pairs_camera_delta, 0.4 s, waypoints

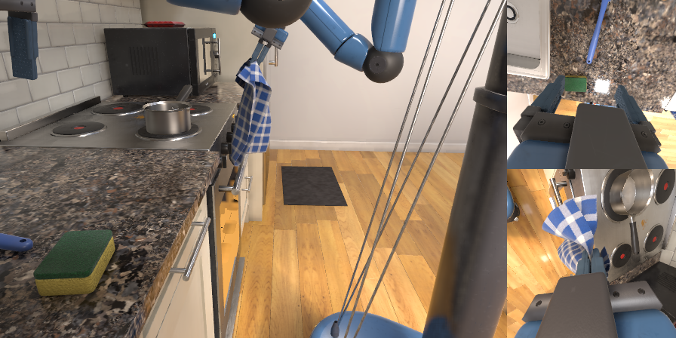R 2 -308 1045, -46 81 36, -88 -45 -11, 6. L -308 -113 423, -17 91 38, 8 -37 93, 94. Camera 1204, 0 -93 -37

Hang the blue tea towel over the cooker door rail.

R: position x=-70 y=+6 z=+8 rotation rx=+0.1 ry=-0.1 rz=+0.0 grip=-5 | L: position x=+0 y=+0 z=+0
